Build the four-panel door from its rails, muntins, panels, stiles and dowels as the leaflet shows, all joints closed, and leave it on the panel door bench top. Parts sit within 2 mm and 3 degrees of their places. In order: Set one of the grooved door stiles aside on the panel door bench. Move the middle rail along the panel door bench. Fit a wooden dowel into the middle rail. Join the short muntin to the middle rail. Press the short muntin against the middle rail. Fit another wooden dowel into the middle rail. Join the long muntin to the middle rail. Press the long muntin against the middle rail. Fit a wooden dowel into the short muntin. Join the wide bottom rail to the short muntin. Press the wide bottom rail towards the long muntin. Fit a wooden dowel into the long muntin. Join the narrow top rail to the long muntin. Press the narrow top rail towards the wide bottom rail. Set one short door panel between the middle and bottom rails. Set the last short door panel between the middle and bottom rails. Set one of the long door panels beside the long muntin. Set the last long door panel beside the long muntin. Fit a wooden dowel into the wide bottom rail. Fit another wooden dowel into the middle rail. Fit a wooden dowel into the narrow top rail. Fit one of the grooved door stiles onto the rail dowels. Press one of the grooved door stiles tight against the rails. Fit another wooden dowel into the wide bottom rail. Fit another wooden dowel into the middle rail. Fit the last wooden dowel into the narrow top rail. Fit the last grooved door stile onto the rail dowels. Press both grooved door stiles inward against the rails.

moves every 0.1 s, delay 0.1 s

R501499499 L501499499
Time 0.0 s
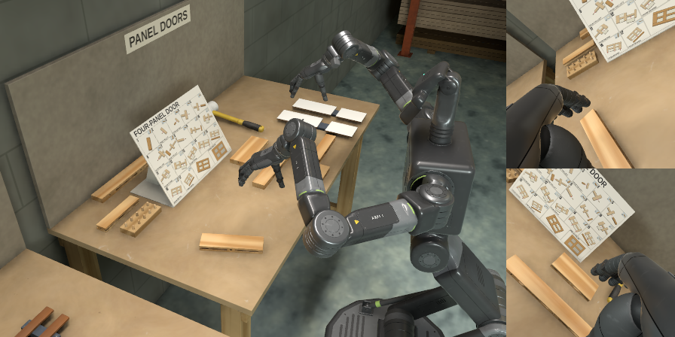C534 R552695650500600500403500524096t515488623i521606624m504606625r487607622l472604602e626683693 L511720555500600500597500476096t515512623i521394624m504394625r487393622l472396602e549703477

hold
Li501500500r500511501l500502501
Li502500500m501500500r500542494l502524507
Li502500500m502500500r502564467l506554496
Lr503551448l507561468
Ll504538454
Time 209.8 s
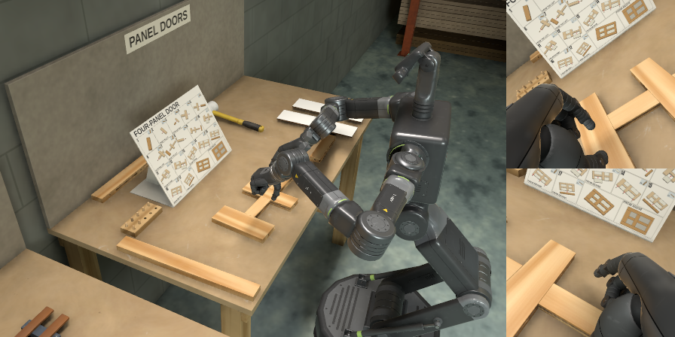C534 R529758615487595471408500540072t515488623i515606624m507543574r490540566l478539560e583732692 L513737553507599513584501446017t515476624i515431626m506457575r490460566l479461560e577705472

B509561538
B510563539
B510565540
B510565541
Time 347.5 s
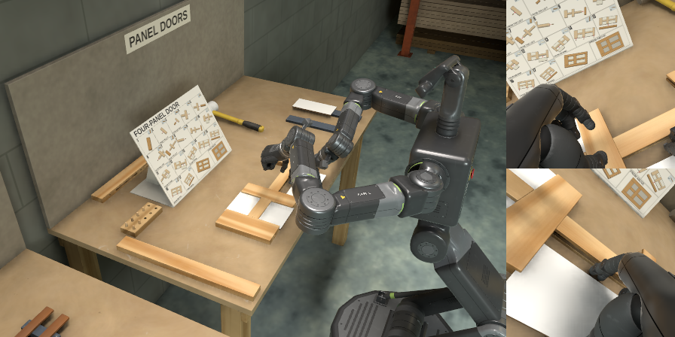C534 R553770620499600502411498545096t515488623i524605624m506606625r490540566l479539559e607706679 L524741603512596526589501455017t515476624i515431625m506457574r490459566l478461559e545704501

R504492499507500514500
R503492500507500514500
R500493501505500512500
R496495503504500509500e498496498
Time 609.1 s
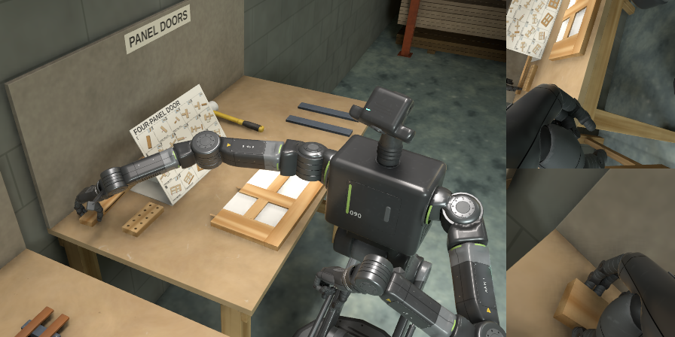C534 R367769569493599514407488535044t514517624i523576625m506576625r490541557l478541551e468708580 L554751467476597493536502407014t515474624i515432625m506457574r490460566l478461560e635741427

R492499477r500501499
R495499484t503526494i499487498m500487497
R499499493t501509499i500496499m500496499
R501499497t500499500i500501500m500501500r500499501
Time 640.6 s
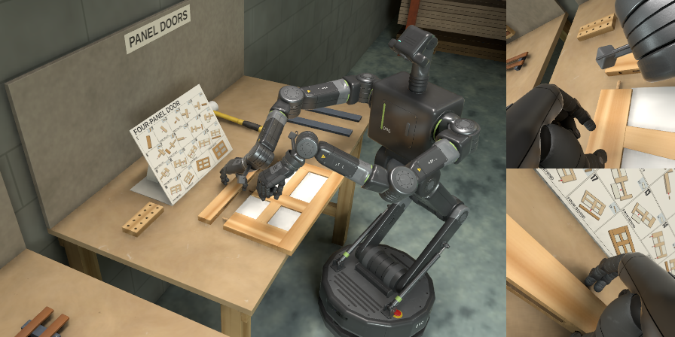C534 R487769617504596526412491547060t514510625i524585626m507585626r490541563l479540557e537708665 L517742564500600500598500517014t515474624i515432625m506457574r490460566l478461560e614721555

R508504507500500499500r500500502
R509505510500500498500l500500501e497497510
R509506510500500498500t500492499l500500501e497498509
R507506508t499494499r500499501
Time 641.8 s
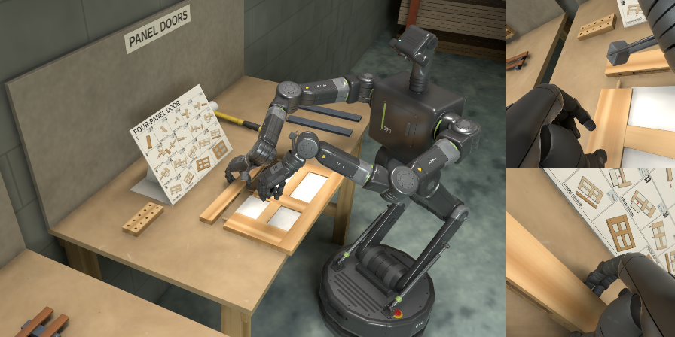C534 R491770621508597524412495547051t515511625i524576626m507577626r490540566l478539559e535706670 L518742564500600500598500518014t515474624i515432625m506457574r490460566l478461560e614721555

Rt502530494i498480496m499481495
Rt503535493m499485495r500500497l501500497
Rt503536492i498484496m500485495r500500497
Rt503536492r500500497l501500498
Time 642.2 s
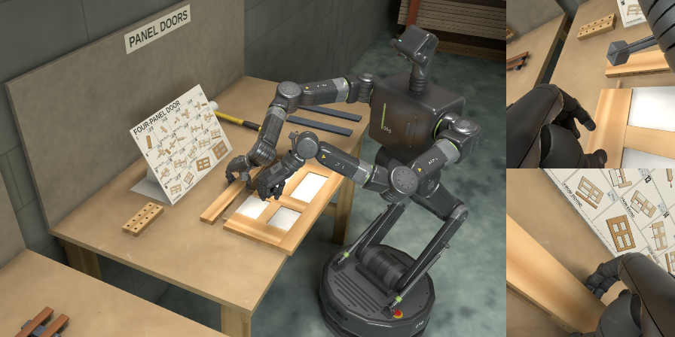C534 R491770621508597524412495547044t514511625i523570625m506570625r490540563l479540557e535706670 L517742564500600500598500517014t515474624i515432625m506457574r490460566l478461560e614721555

Rr500500497l500500498
Ri499483495r500500497l500500498
hold
Rt503533493i499485496m499487495r500501498l500501498
R502505502t502532494m499487496l500501498
R504505501502500500500t502531494i498486496m499488496r499501498l500501498
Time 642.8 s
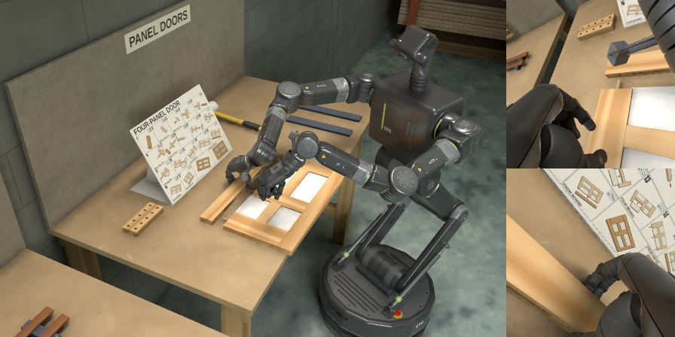C534 R491770621507597524412495548044t515511624i524569626m507570625r491540558l479540553e535706671 L517742564500600500598500517014t515474624i515432625m506457574r490460566l478461560e614721555

R506505501t502530494
R508506500502501500500r499501499l500501499
R509506499t502528495
R509506499t503529495i498484496m499485495r500502499
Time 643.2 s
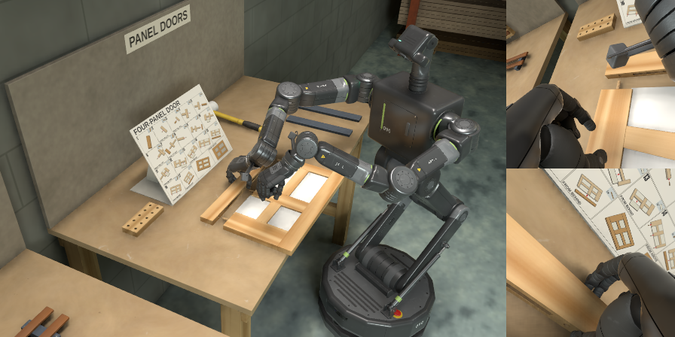C534 R492770621508596525413494549044t514513624i524571626m507572626r490541557l478541551e536707670 L517742564500600500598500517014t515474624i515432625m506457574r490460566l478461560e614721555

hold
R506506500
R506506499
R508506498
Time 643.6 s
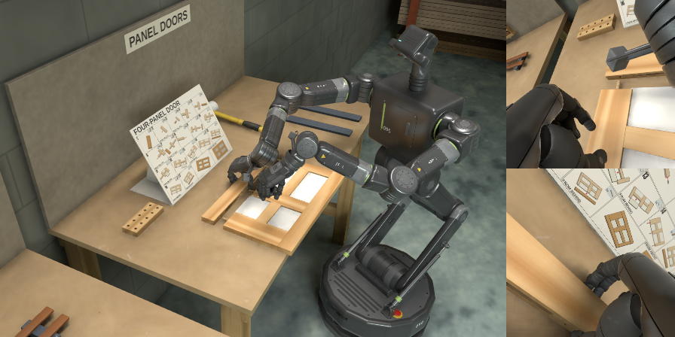C534 R493770621508596526413494549044t514513624i524571626m506572626r490543556l478542551e536707670 L517742564500600500598500517014t515474624i515432625m506457574r490460566l478461560e614721555

R509506497
R509506497
R509506496
R509506496t505529494i498482495
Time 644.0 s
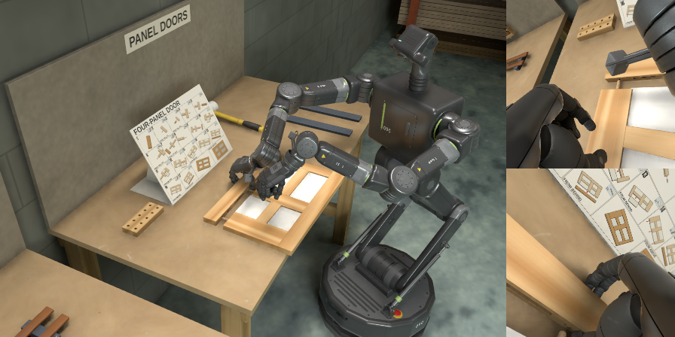C534 R494770620508596526413494549044t513513624i524571626m506572626r490543556l478542551e536707669 L517742564500600500598500517014t515474624i515432625m506457574r490460566l478461560e614721555

hold
hold
Rt506530494m500483494
hold
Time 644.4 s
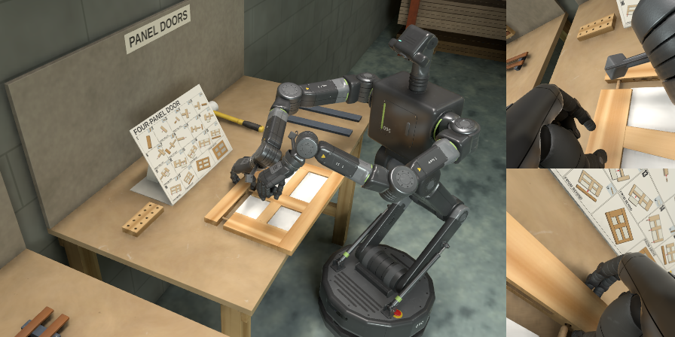C534 R495770620508596526413494549044t513513624i524571626m506572626r490543556l478542551e536707669 L517742564500600500598500517014t515474624i515432625m506457574r490460566l478461560e614721555

Ri498481495
R504506499
R503506499
R501506500
R499506501
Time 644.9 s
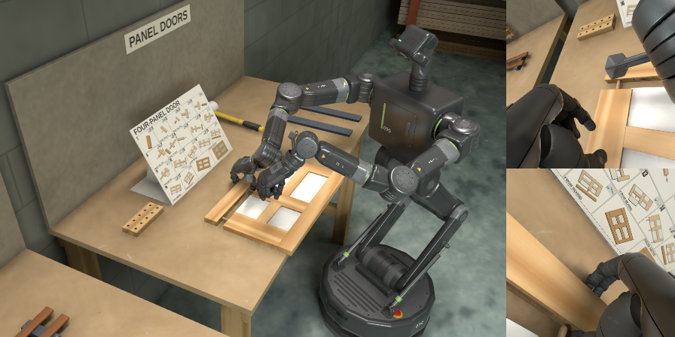C534 R495770620508596526413494549044t514513624i524571626m507572626r490543556l478542551e536707669 L517742564500600500598500517014t515474624i515432625m506457574r490460566l478461560e614721555

R498506502
R497506502t507530494i498483495m499485495
R498506502
Ri498486496m499487495
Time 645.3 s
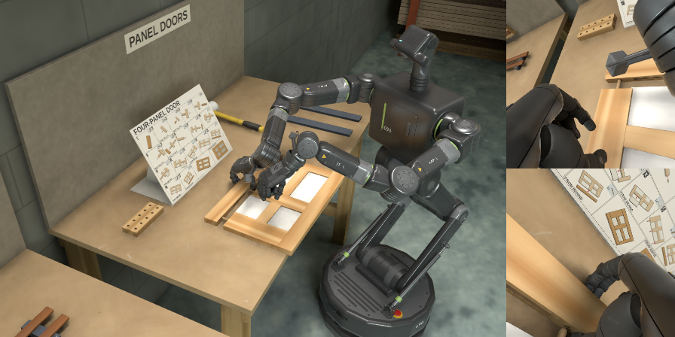C534 R495770620508596526413494549044t513511624i524569625m507570625r490543556l478542551e536707669 L518742564500600500598500518014t515474624i515432625m506457574r490460566l478461560e614721555

R499506502
hold
Rt508534493i498486496
hold
R499506501500501501500
R499506501500502502500
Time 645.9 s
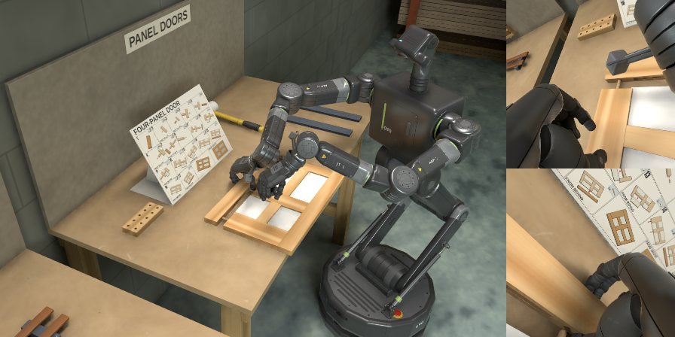C534 R494770620509596525413495549044t513510624i523569625m506569625r490543556l478542551e536707669 L518742564500600500598500517014t515474624i515432625m506457574r490460566l478461560e614721555

R499506501500502502500
R500506500501502501500t509535493i499485496m499487495
R500506500501502501500
hold
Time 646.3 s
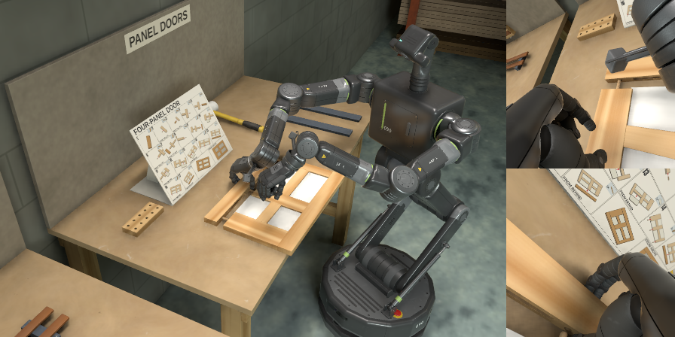C534 R494770620509596525414495551044t512510624i523568625m506570625r490543556l478542551e536707669 L518742564500600500598500517014t515474624i515432625m506457574r490460566l478461560e614721555

R502506500
R503506499t511535493i499486496
R505506498
R506506497
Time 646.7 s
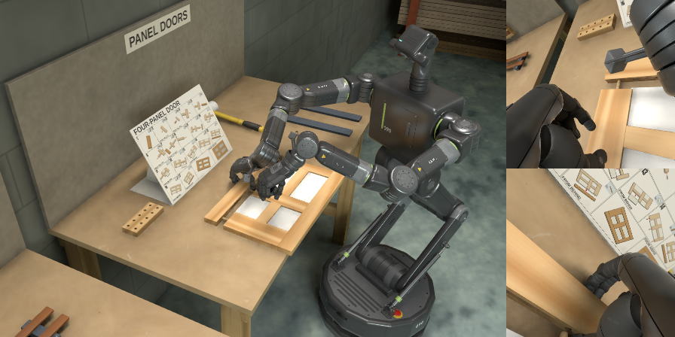C534 R494770620509596525414494551044t512511624i523569625m506570625r490543556l478542551e536707668 L517742564500600500598500517014t515474624i515432625m506457574r490460566l478461560e614721555

R507506496t512533493
R508506496
hold
hold
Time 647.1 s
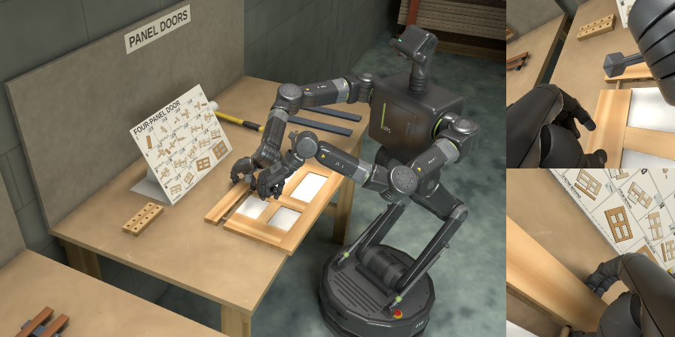C534 R496770619508596525414494551044t513513624i523571625m506572625r490543556l478542551e536707668 L517742564500600500598500517014t515474624i515432625m506457574r490460566l478461560e614721555

Rt511531494i498481496m500483495
hold
hold
R502507499
R501507500500500500500t511528495i498482495
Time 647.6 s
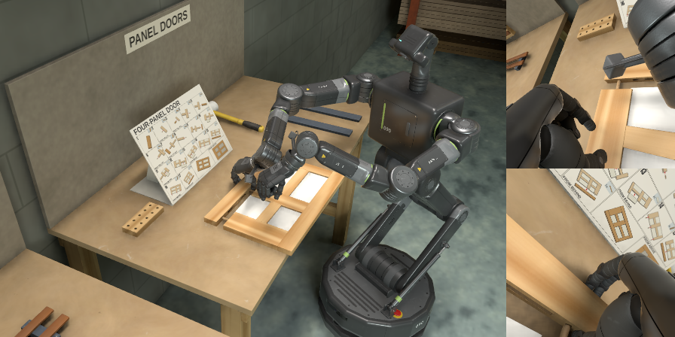C534 R496770619508596525414494551044t513513624i523572626m506573626r490543556l478542551e536707668 L517742564500600500598500517014t515474624i515432625m506457574r490460566l478461560e614721555

R499507501t511527495i499483495m499484495
R498507502t511527495i499484495m499486495
R497507502i499485496
R497506502t511530494
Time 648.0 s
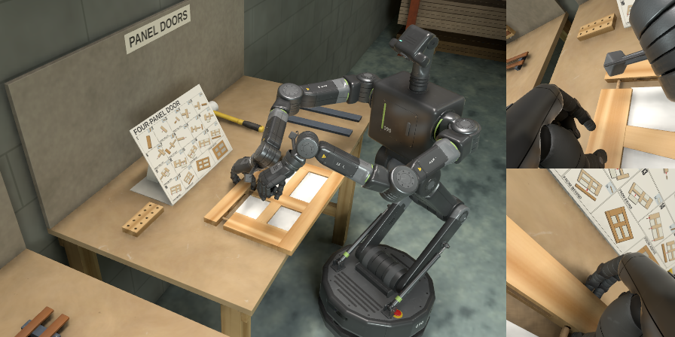C534 R495770619509597525414495551044t513511624i523569625m506570625r490543556l478542551e536707668 L518742564500600500598500518014t515474624i515432625m506457574r490460566l478461560e614721555

Rt512533494i498486496m500487496
Rt512535493i498485496
Rt512536493
Ri499485496
hold
Rt512535493i499486496
R499507502
R498507502501502502500t511534494m500488496
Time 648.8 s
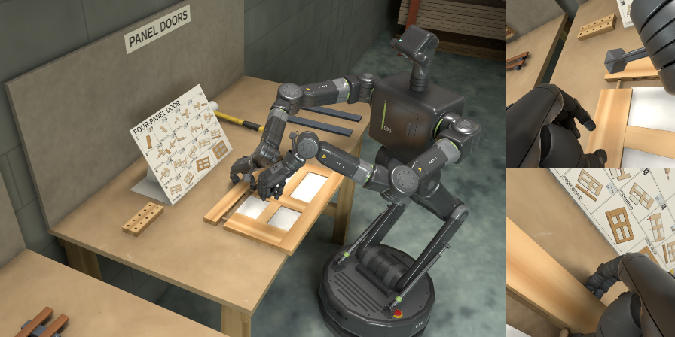C534 R495770620509597525414495551044t514510624i523568625m506569625r490543556l478542551e536708668 L518742564500600500598500517014t515474624i515432625m506457574r490460566l478461560e614721555

hold
Rt504533494i499486496m500487495
hold
R500507502
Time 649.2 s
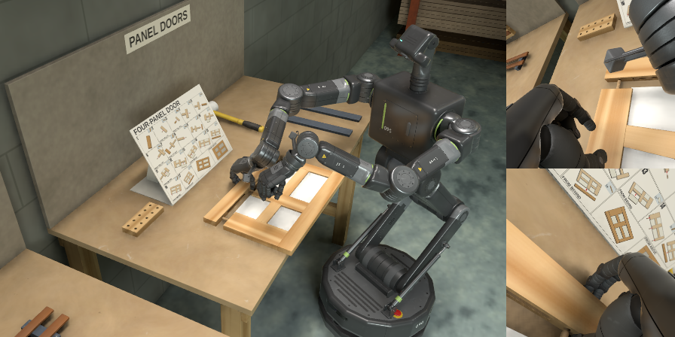C534 R494770620509597524415495552044t512509624i523568625m506569625r490543556l478542551e536708668 L518742564500600500598500517014t515474624i515432625m506457574r490460566l478461560e614721555

R502507501
R503507500
R505507499501500501500
R506507498t506532494
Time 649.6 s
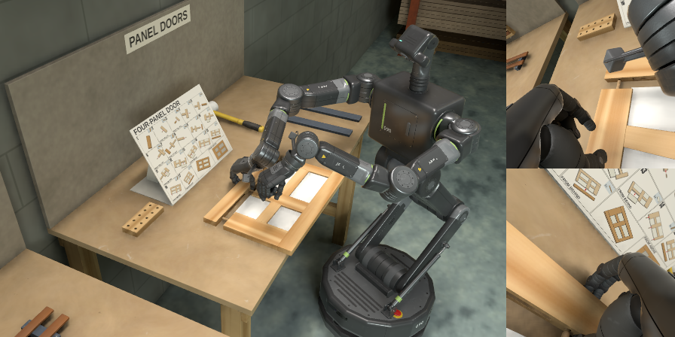C534 R495770619509597524415494553044t512510624i523568625m506569625r490543556l478542551e536708668 L517742564500600500598500517014t515474624i515432625m506457574r490460566l478461560e614721555

R508507498
R508507498
Rt507531494i498483495m499483494
hold
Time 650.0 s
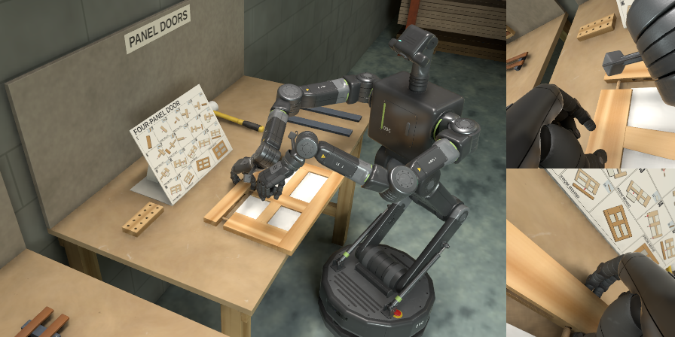C534 R495770619508597524416494553044t512512624i523570625m507571625r490543556l478542551e536708668 L517742564500600500598500517014t515474624i515432625m506457574r490460566l478461560e614721555

hold
R504507500
R502507500t508529495i498482495
R500507501
R499507502
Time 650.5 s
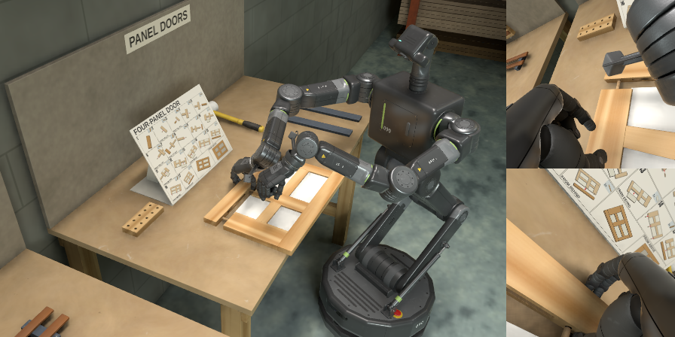C534 R495770619508597524415494553044t512512624i523570625m506571625r490543556l478542551e536708668 L518742564500600500598500517014t515474624i515432625m506457574r490460566l478461560e614721555

R498507503
R498507503t509532494m499484494
Rt509534493
hold
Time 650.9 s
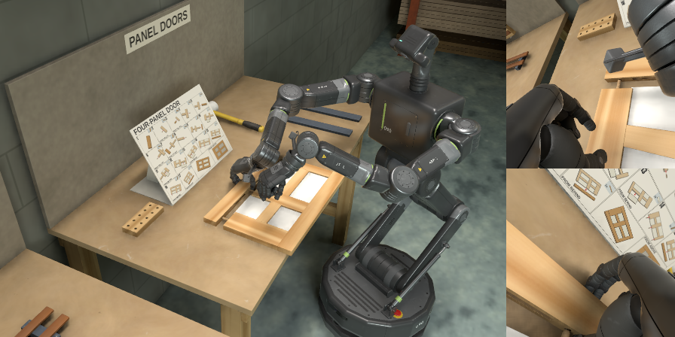C534 R495770619509597524415495552044t512509624i522567625m506569625r490543556l478542551e536708668 L518742564500600500598500518014t515474624i515432625m506457574r490460566l478461560e614721555

hold
R499507503501501501500t510536493i499485496
hold
R499506503
R499506503501501500500t510535493i499487496m500487495
hold
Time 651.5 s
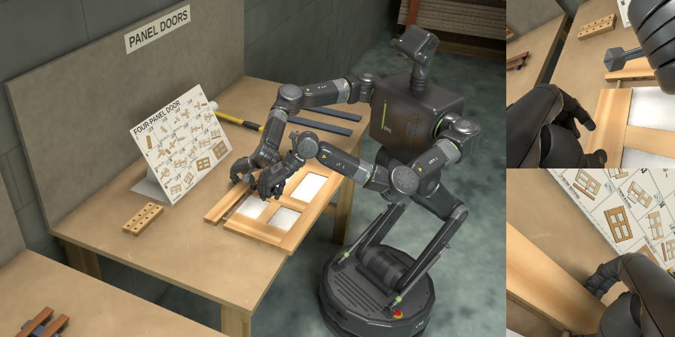C534 R494770620509597524415495553044t512509624i523567625m506568625r490543556l478542551e536708668 L518742564500600500598500517014t515474624i515432625m506457574r490460566l478461560e614721555

Rt510534494m500488496
R501506501501501501500
R503506500
R504506499
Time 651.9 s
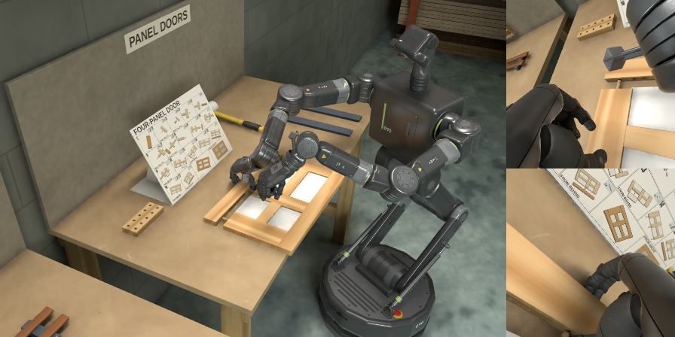C534 R494770620510596525416495554044t512509624i523567625m507568625r490543556l478542551e536708668 L518742564500600500598500517014t515474624i515432625m506457574r490460566l478461560e614721555

R505506499
R507506498
R507506498e501501495
R507507498t510531495m499485495
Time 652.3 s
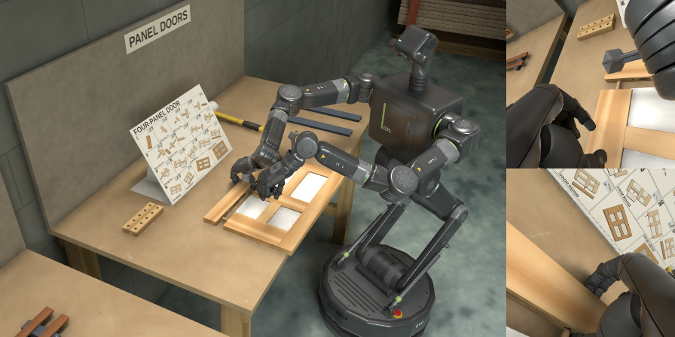C534 R495770619509596525416494554044t513512624i524570625m507571625r490543556l478542551e536708667 L517742564500600500598500517014t515474624i515432625m506457574r490460566l478461560e614721555

hold
R505507499501500500500t504529495m499485495
hold
hold
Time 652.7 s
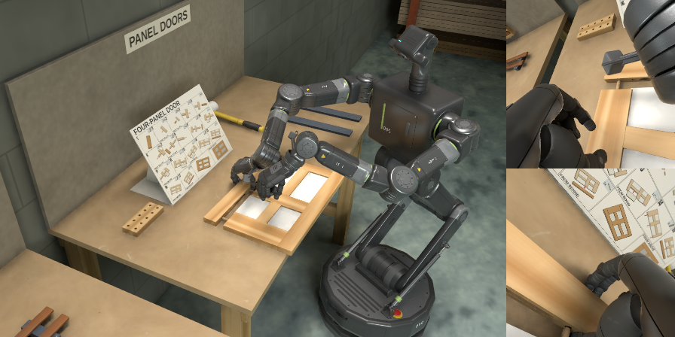C534 R495770619509596525416494554044t513512624i524570625m507571626r490543556l478542551e537707667 L517742564500600500598500517014t515474624i515432625m506457574r490460566l478461560e614721555

R504507500
R502507501
R500507502
R499507503t505530494
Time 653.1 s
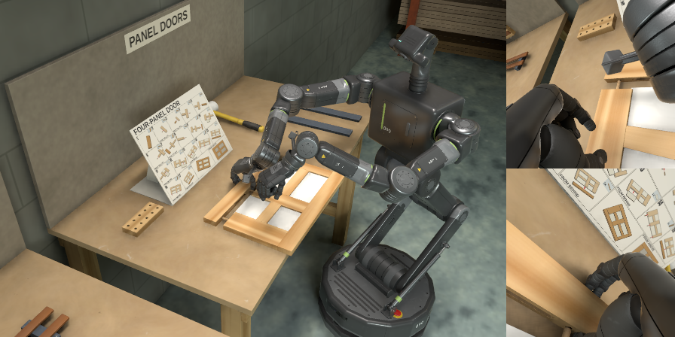C534 R495770619509596525416494554044t512512624i523570625m507571626r490543556l478542551e537707667 L518742564500600500598500517014t515474624i515432625m506457574r490460566l478461560e614721555

R498506503
R497506504t506533493
hold
R499506503t506536493m499486495
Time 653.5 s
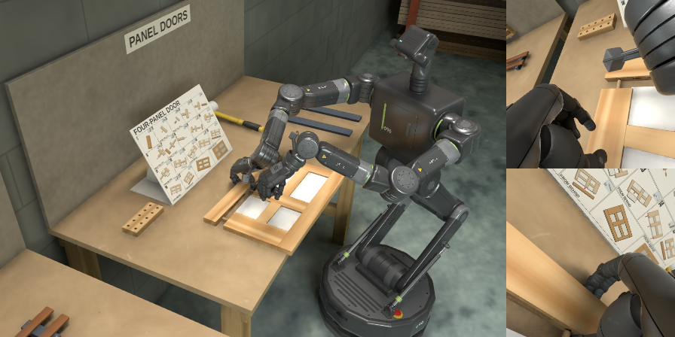C534 R495770619510596525416494554044t512509624i523567625m506569625r490543556l478542551e537708667 L518742564500600500598500518014t515474624i515432625m506457574r490460566l478461560e614721555

Rm499487495
hold
Rt507536493i499487497
R500506502
R502506501t507535494i499488497m500488496
R504506500
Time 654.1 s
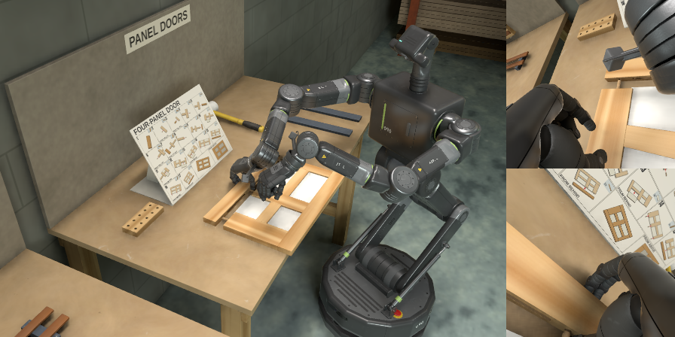C534 R495770619509596525416494554044t512509624i523567625m506569625r490543556l478542551e537708667 L518742564500600500598500517014t515474624i515432625m506457574r490460566l478461560e614721555

R505506500t507534494m500488496
R506507499t506532494
R507507498
R509507498t506530494
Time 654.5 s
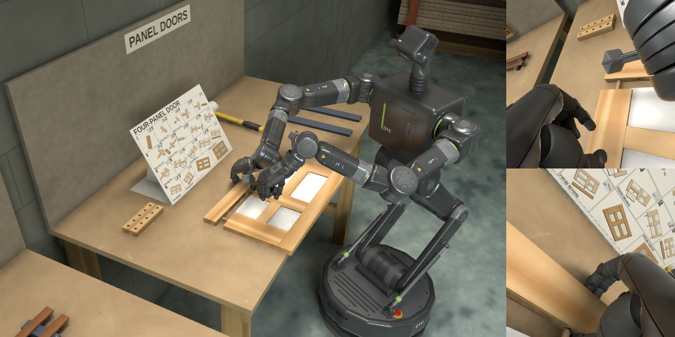C534 R495770619509596525416494554044t512511624i523569625m507570625r490543556l478542551e537708667 L517742564500600500598500517014t515474624i515432625m506457574r490460566l478461560e614721555

R509507497t506529495
R509507497t504528495i498484496
Ri498483496m499483494
hold
